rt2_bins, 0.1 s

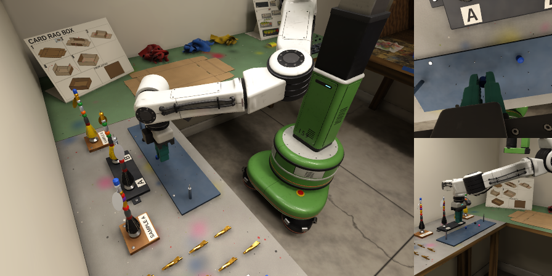R 846 41 905, 0 0 -100, -1 -100 0, 11. Base. Camera 1029 573 1447, -42 -63 -65, -84 55 0

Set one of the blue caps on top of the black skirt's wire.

0 135 128 146 128 128 128 255 128 128 128
